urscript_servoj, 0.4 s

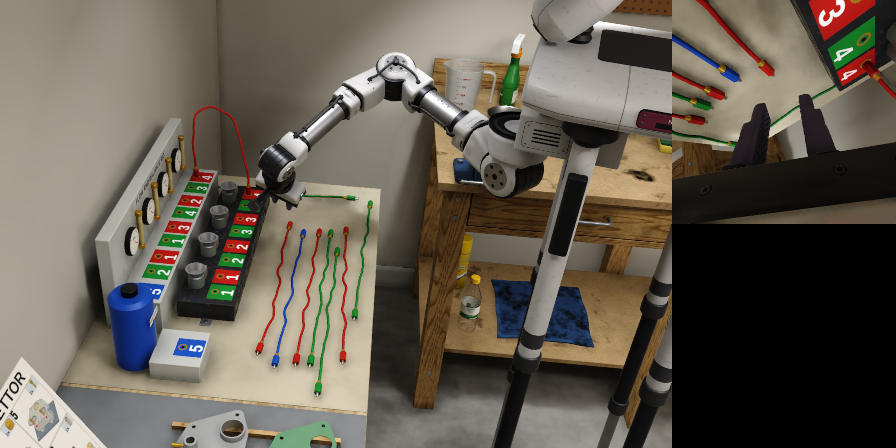R joints 32 107 -109 102 81 -97 -14, 764 9 108, 17 -57 -80, 97 -6 24, 29. Torso joints 659. Base. Camera 166 1473 1087, 25 -80 -55, -94 -33 5
servoj([0.5559, 1.8723, -1.9050, 1.7870, 1.4058, -1.6896, -0.2499])
rq_move(188)
set_torso([0.659])
set_base([0.000, 0.000, 0.0000])

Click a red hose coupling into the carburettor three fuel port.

servoj([0.5174, 1.8434, -2.0041, 1.7869, 1.3571, -1.6978, -0.4782])
set_base([0.000, 0.000, -0.0001])
